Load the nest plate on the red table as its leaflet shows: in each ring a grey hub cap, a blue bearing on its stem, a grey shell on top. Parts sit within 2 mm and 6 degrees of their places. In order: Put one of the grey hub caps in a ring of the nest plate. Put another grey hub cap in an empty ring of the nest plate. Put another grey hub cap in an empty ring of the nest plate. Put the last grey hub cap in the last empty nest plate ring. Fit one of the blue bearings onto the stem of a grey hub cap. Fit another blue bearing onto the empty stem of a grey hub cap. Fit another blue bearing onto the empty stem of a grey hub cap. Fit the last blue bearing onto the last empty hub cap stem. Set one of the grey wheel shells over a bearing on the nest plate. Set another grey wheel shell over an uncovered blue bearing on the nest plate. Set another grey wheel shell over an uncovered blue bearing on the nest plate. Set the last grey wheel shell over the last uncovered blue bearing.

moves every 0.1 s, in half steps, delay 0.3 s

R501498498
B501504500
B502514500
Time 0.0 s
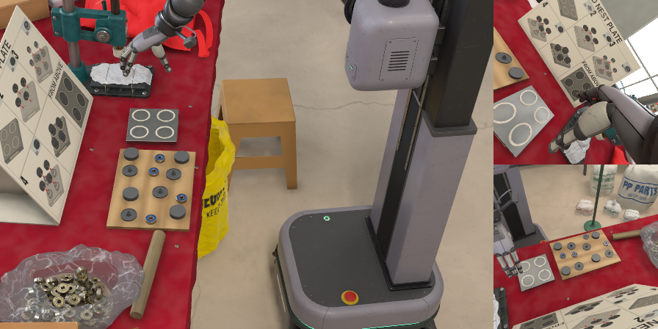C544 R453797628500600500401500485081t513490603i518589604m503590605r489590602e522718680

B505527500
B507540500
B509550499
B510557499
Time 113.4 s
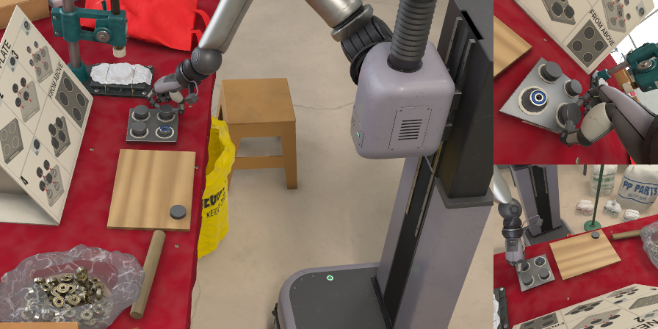C544 R463824626500600501405499533019t513517591i514560592m505538552r491536547e525718635

Re503494495
hold
hold
R500514503490500503500
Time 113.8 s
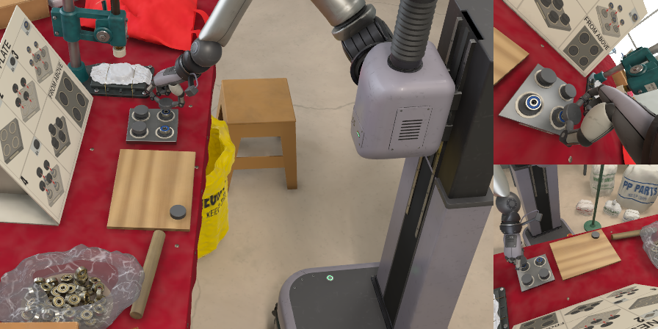C544 R463820625500600500405500533019t513517591i514560592m505538552r491536547e527715632

R503528507483502507500t501506498i501492497
R503532510483502507500
R502524504
R501512496
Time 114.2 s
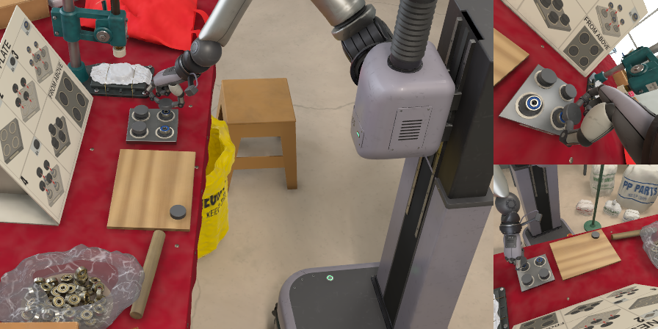C544 R463822625499600496406500533019t513517591i514560592m505538552r491536547e527718637

R500504490
R499502494506500499500
R498502496510500497500
R500502497515500496500
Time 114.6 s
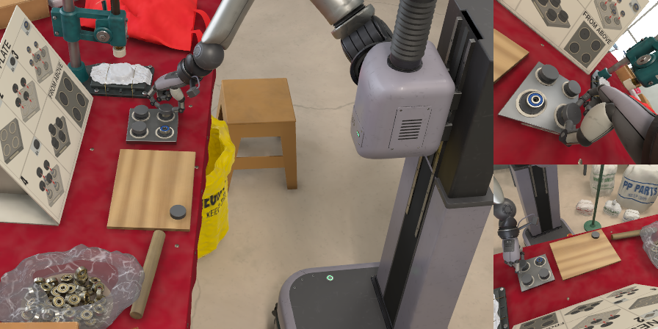C544 R463825625497600491406500533019t514517591i514559592m505538552r491536547e527722643

R501502496519500494500
R501504498516500494500
R501504498513500495500
hold
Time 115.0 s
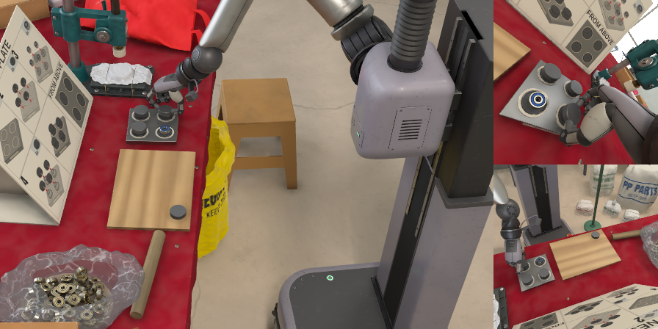C544 R463826625499600500406499533019t514517591i514559592m505538552r491536547e524720637

hold
hold
hold
hold
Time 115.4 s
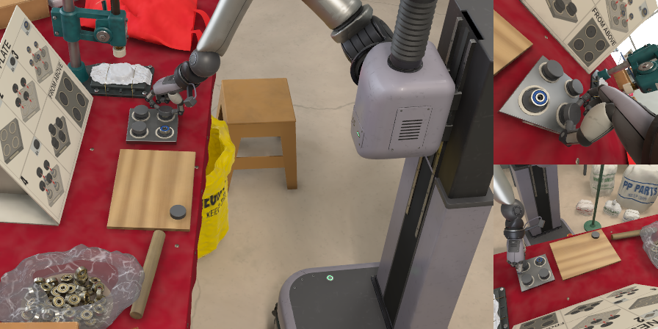C544 R463826626501600505406499533018t514517591i514559592m505538552r491536547e522720632

hold
hold
hold
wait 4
R501488498
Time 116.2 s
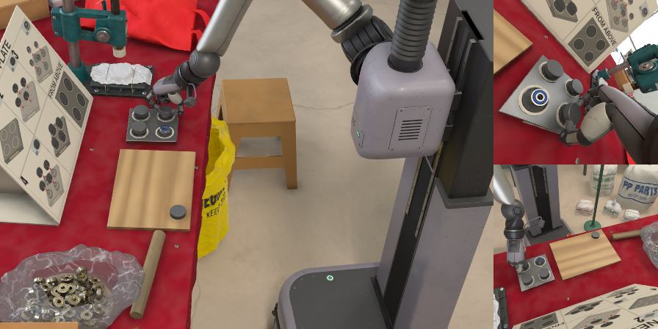C544 R463826626501600505406499533018t514517591i514559592m505538552r491536547e522720632

R501474498
R502462497496500502500
R503460495492500501500
R502472497
R501486498
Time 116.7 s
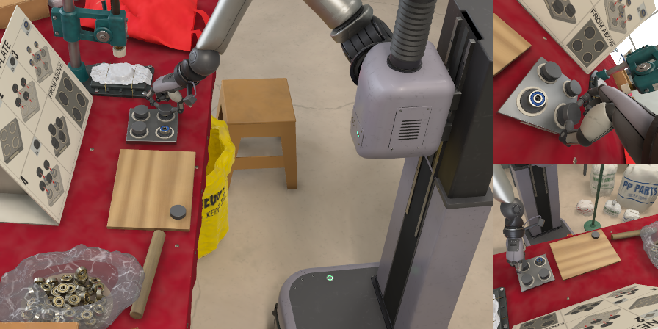C544 R463823625501600504406500533019t514517591i514559592m505538552r491536547e524717631

hold
hold
R500514503497498500500
R501530508
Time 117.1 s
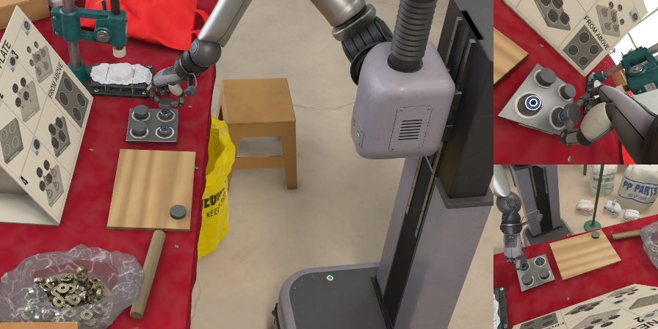C544 R463820625501600501406500533019t514517591i514559592m505538552r491536547e526715631

R501532508497500500500
R499524504
R500510497
R499504492e497508505
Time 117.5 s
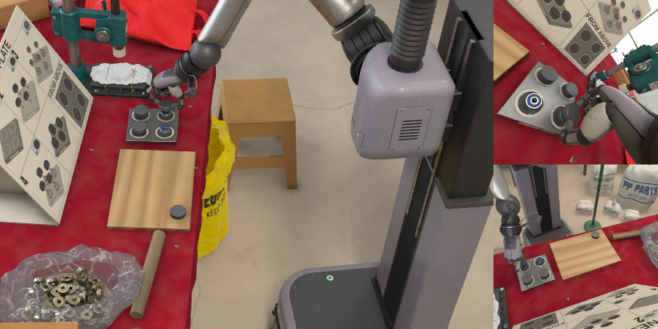C544 R463824626501600499406501533019t514517591i514559592m505538552r491536547e525718635

R499502492506500499500
R499502494510500497500
R501504496516500494500
R501504498519500494500
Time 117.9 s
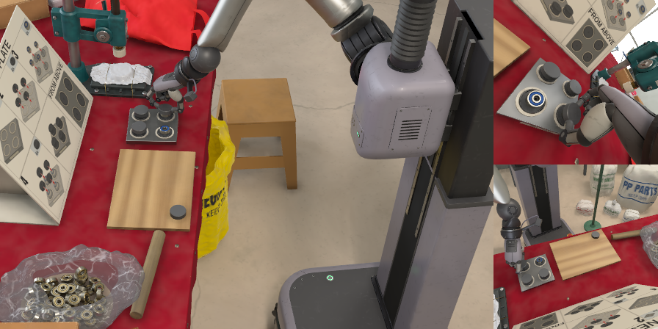C544 R463825626501600500406501533019t514517591i514559592m505538552r491536547e524720635

R501504498519500494500
R500502500513500495500
hold
hold
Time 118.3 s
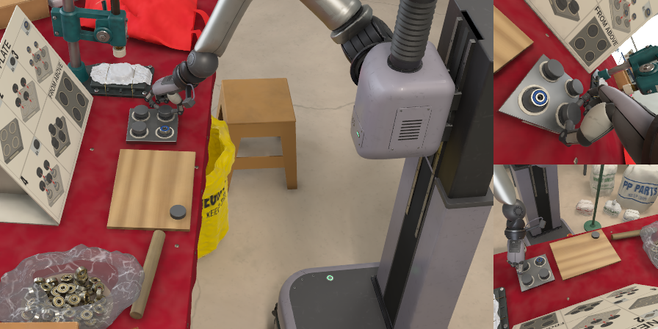C544 R463826626504599511406500533019t514517591i514559592m505538552r491536547e521719627

hold
hold
hold
hold
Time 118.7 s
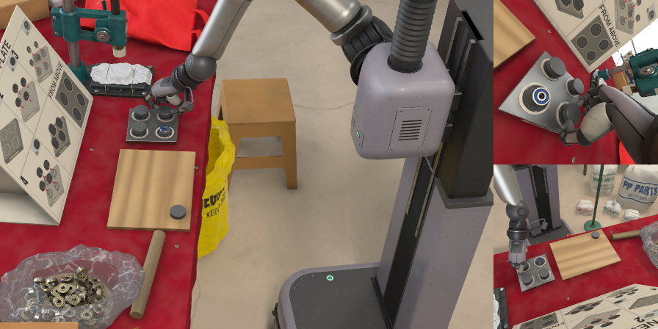C544 R463826626505599513406501533019t514517591i514559592m505538552r491536547e520719624

hold
hold
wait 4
R501500498t500503499i501496499
Rt500501500i500499500
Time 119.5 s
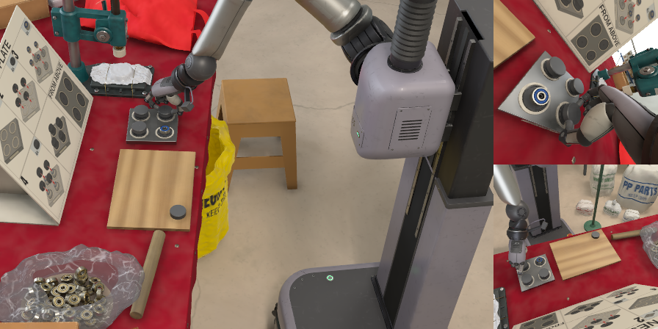C544 R463826626505599513406501533019t514517591i514559592m505538552r491536547e520719624

Rt500499500i500501500
Rt500497500i500502500
Rt499496500i499503500
Rt499494500i499506500m500500502r500499502
Rt498496500m500499505r500499504
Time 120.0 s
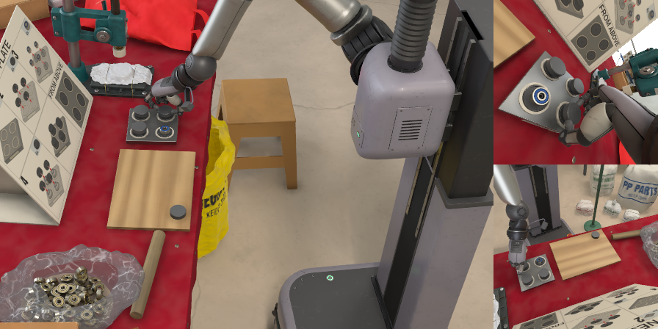C544 R463826626505599513406501533022t514515591i514561592m505538552r491536547e520719624

Rt500499499r500499504
Rm500500505r500499505
Rt500501500m500500505r500499504
Rm500500505r500499504
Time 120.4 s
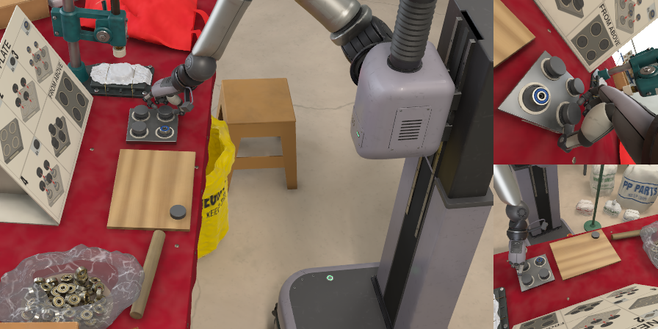C544 R463827626505599513406501533028t513511591i513567592m505537557r492535551e520719624

hold
hold
R501480498
R502462494
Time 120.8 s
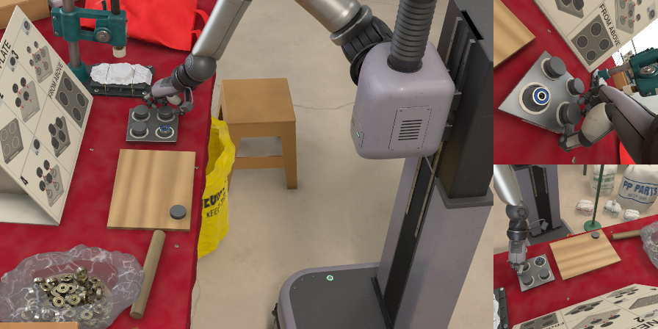C544 R463827626505599513406501533027t513512591i513567592m505536562r492534555e520719624

R505442476502496501500
R510432451500490500500
R514446414497478500500
R520466386494468501500e521472473
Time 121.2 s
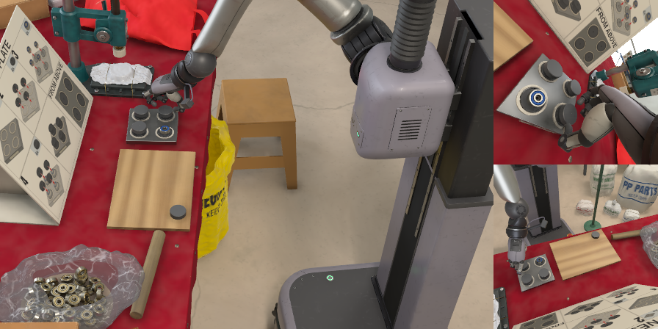C544 R463822625505599513406501533027t513512591i513567592m505537562r492534555e523715622

R522486369493460500500e510488480
R524496363493456500500e502496480
R524498360491456499500e497500473
R524498360491456499500e494504471
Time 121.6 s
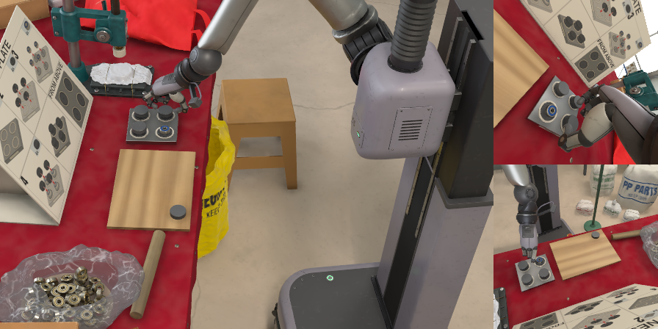C544 R466815608503599511401501517027t513512591i513567592m505537562r492534555e527709616

R524498360491456499500
R523500361492456501500
R523500361492456501500
R523500361490456500500
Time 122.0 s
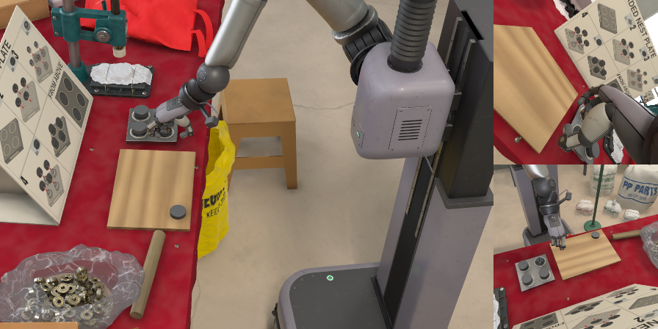C544 R469815584501600507400502490027t513512591i513567592m505537562r492534555e526710611

R521504363491458499500
R520512372493464500500
R517530404496476499500
R511544439497488500500e463548486
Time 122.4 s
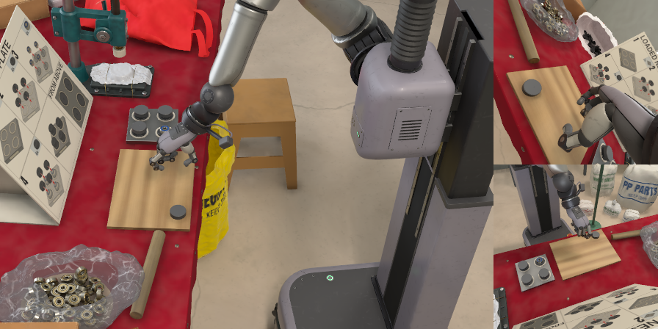C544 R473815560500600502406501465027t513512591i513567592m505537562r492534555e525712602

R505542472
R501530488
hold
hold
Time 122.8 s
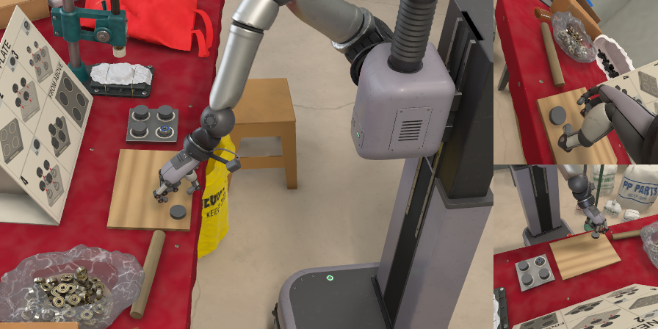C544 R475822546500600500411500455027t513512591i513567592m505537562r492534555e520719597

hold
hold
R502514501
R502526504
R502534504
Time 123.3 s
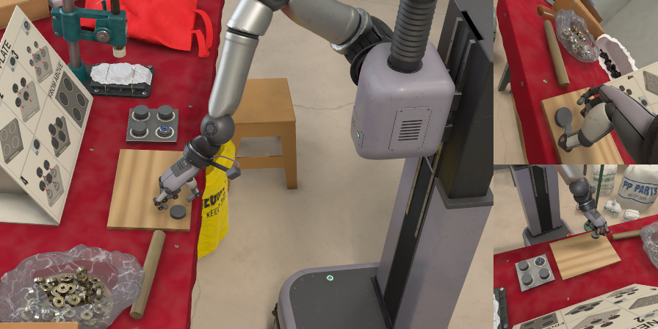C544 R475823546500600500411500455027t513512591i513567592m505537562r492534555e518721598

R502532501
R501522498
hold
hold
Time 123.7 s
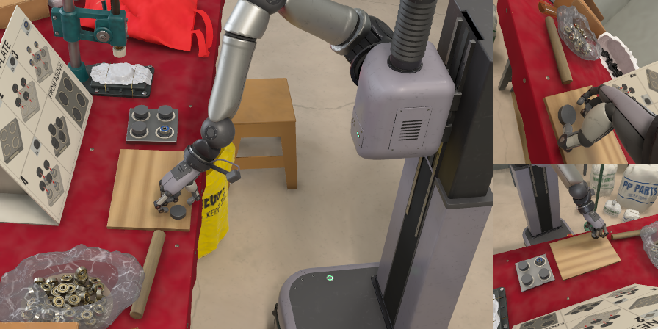C544 R475828547500600500411500455027t513512591i513567592m505537562r492534555e515725599

R503500500t501504500i501496500
Rt501505500i501495500
Ri501495500
Ri500495500
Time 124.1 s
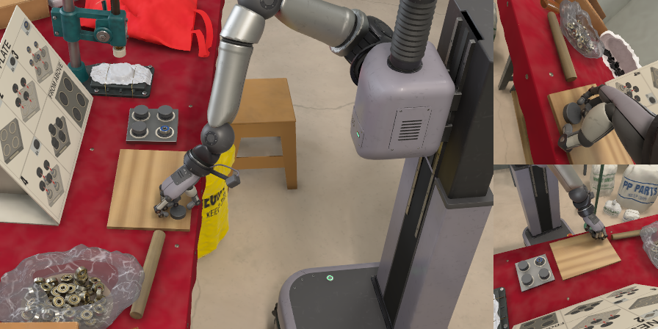C544 R475830546500600500411500455027t513512591i513567592m505537562r492534555e515726599

Ri500495500
Rt500497499i500499499
Rt500500499i501498498m500500499r500500499
Rt500504499i501496498m500500497r500500497
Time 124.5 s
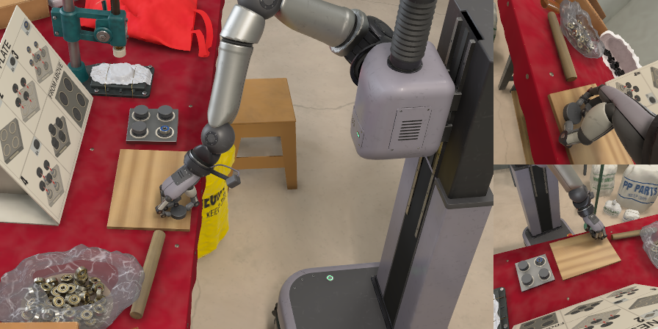C544 R475830547500600500411500455020t514516591i514561592m505537562r492534555e515726599

Rt500506499i501495498
Rm500500497
Rt501507499i501493499m500500497r500500498
Rr500500498
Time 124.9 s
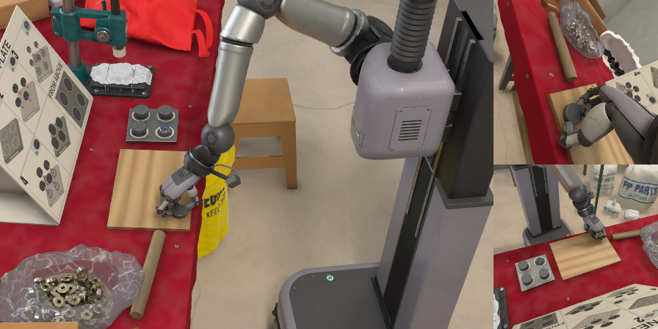C544 R475830547500600500411500455019t513516590i514559591m505537560r492534553e515726599

Rm500500497r500500498
Rt500506498r500500498
hold
R500490500m500500498r500501498
